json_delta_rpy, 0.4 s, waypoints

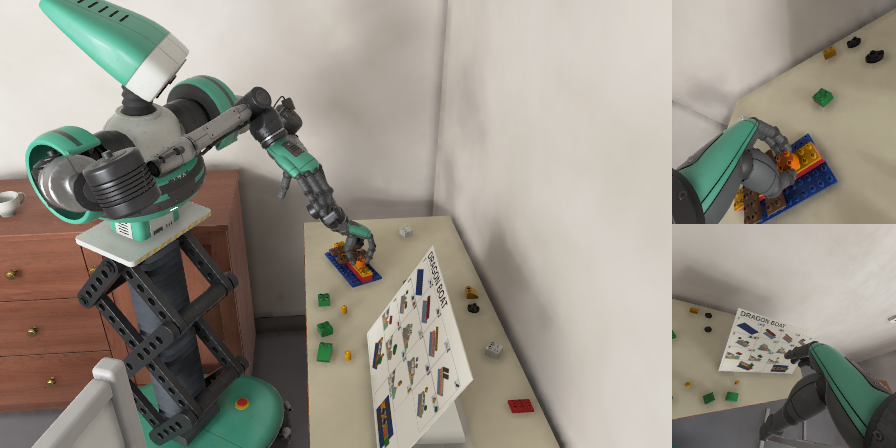R 428 40 1136, 0 -1 -100, 100 0 0, 96, tips 15 -12 123, 21 106 124, 4 106 125, -13 107 122, -28 104 102. L 386 376 776, 1 0 -100, -59 -80 -1, 23, tips 15 -28 124, 23 -66 125, 6 -67 125, -11 -43 56, -22 -42 51. Base. Camera 1018 -864 1700, -43 75 -50, 87 49 -2

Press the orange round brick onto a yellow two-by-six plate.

{"right": {"position": {"x": -0.1, "y": -0.2, "z": 0.0}}, "left": {"position": {"x": -0.7, "y": -0.6, "z": -6.0}, "grip": 0.08, "thumb": {"thumb_x": 2.8, "thumb_y": -28.6, "thumb_z": -11.0}, "index": {"index_x": -2.1, "index_y": 14.6, "index_z": -4.9}, "middle": {"middle_x": -0.5, "middle_y": 15.5, "middle_z": -6.1}, "ring": {"ring_x": -0.2, "ring_y": -0.2, "ring_z": -0.2}, "little": {"little_x": 0.5, "little_y": 0.2, "little_z": 0.2}}, "base": {"forward": -0.1, "left": 0.0, "turn_left": 0.0}}
